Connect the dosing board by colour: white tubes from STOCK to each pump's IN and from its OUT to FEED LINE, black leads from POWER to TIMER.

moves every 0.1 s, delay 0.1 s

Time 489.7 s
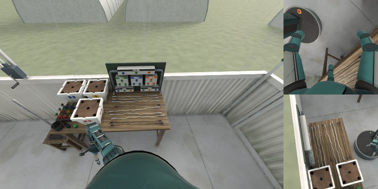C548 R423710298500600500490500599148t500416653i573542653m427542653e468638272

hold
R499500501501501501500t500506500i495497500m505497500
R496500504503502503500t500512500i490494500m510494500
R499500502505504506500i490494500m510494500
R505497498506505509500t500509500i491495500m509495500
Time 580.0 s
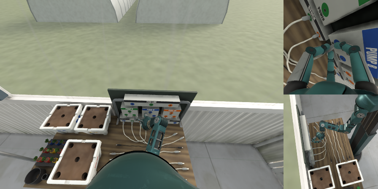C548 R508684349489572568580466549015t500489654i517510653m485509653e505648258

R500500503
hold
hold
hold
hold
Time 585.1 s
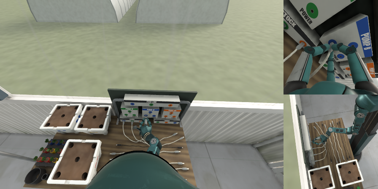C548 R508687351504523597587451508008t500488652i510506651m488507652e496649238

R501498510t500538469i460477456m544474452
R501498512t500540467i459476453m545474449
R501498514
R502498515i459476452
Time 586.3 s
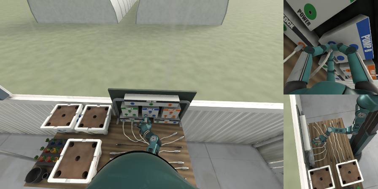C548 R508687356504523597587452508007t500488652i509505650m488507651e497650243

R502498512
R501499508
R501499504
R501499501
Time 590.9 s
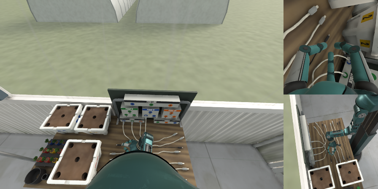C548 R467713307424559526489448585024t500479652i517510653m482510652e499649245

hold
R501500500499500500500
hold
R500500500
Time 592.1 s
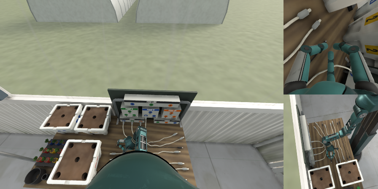C548 R455717313421560513484459590020t500481652i515509652m484509652e499648260

R496515499
R497516500
R498515501
R499514501
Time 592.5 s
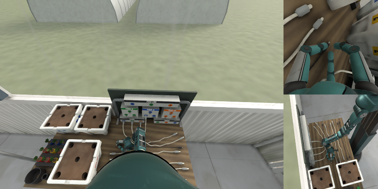C548 R453724313421560512484460590021t500481652i516509652m484509652e498646267

R500511500
R500507500
hold
Rt500498501
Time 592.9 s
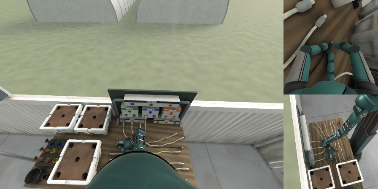C548 R453728313420559512484460590020t500483652i516509652m484509652e498645271

R500503500m499501501
hold
Rt500497501
Rt500496502
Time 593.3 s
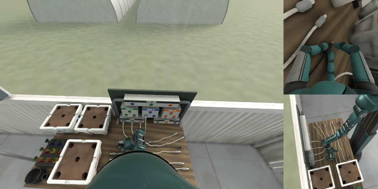C548 R453728313421559512484460590019t500483652i516509652m485509652e498645271

Rt500516497m515492495
Rt500518497m517490492
R500502500m514492493
Rt500512497m512492493
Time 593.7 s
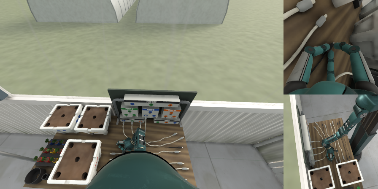C548 R453728313421560512484460590013t500488653i516509652m487507652e498645271

Rt500511496m513491493
Rm513491493
Rm513491493
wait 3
R499497501
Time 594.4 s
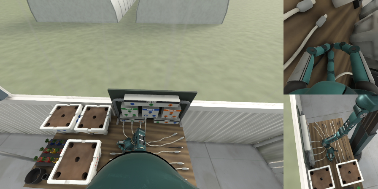C548 R453728313421560512484460590013t500489654i516509652m487508652e498645271

R500490501
R501479501500502500500
R502471502501504500500
R504467503501507500500
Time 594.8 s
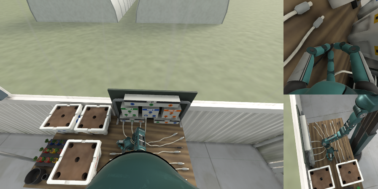C548 R454723313421560513485460590013t500489654i516509652m486508653e498646265

R507466506502510500500
R509468509503513499500
R510472511503516499500
R510477511503517499500
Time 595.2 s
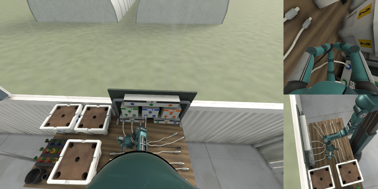C548 R456711316424561524495458591013t500489654i516509652m486508653e499649254

R510481511503518498500
R511484511503517498500
R511484511503517498500
R511485511503517498500
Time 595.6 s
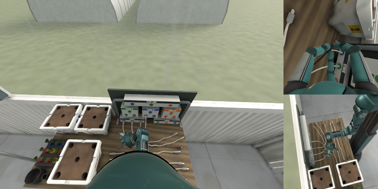C548 R461700322437562547519454586013t500489654i516509652m486508653e499649244

R510486511503517497500
R511486512503517496500
R511485511503516496500
R511486511503516496500
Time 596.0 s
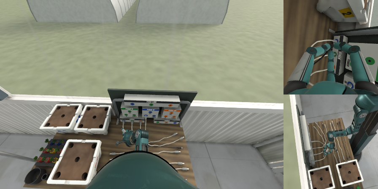C548 R467693327454562564538449577013t500489654i516509652m486508653e499649238

R510487511503517496500
R510487511502517496500
R511487511502517496500
R511488512502517496500
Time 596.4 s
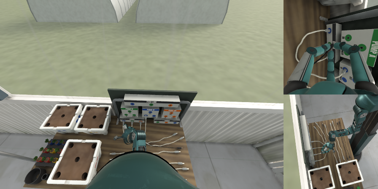C548 R472687333476562575553443563013t500489654i516509652m486508653e499649235

R510490512502516495500
R510491515502516495500
R511493517501516496500
R510498520501514496500
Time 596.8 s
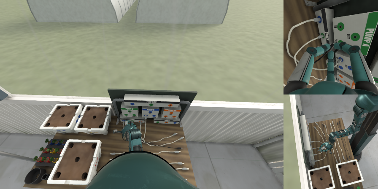C548 R477682339500560580562437547013t500489654i516509652m486508653e500649237

R507504522501512497500
R504506518500507498500
R502506512500503499500
R501504506
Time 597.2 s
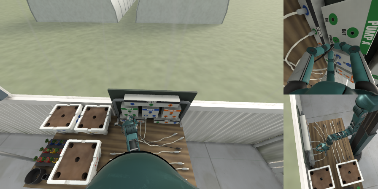C548 R481683347517559579567434535013t500489654i516509652m486508653e498649244

R501502502
hold
R500500500
hold
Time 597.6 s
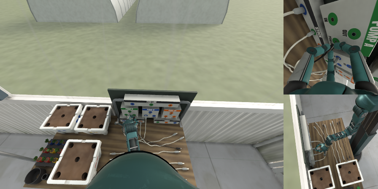C548 R482684349518559579567434534013t500489654i516509652m486508653e498649246

hold
R500500502500499500500
R500500504
R500500504
R500500504
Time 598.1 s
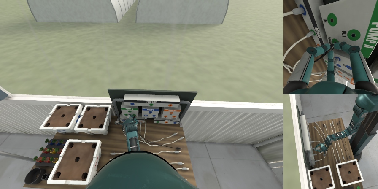C548 R482684350517559579566434535013t500489654i516509652m486508653e498649247

R500500504
R500499504
hold
R500500502
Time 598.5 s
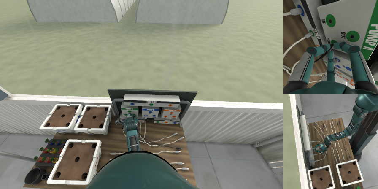C548 R482684352517559579566434535013t500489654i516509652m486508653e497649248

hold
hold
hold
R500500503
R500499505
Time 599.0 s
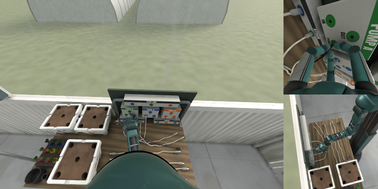C548 R482684352517559579566434535013t500489654i516509652m486508653e497649249

R500499507
R500499508
hold
hold
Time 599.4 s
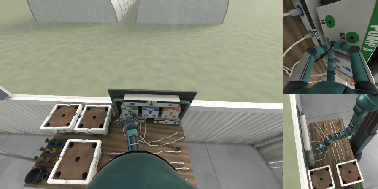C548 R482684353517559579566434535013t500489654i516509652m486508653e497649251

hold
hold
R501499507
R501499508
hold
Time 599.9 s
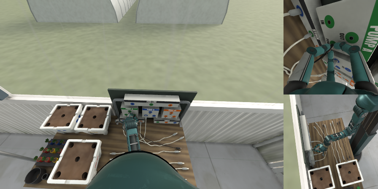C548 R482684354517559579566434535013t500489654i516509652m486508652e497649251

hold
R500500507
hold
hold
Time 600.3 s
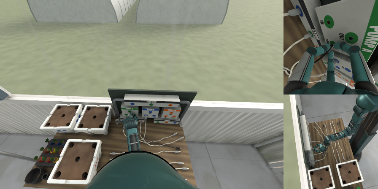C548 R482684354517559579566434535013t500489654i516509652m487508652e497649252

R501501503t500508497m511494495
R501502499502499500500t500503499m504498499
R502504498508499500500t500499500m499500500
R502506498515498500500i501501500
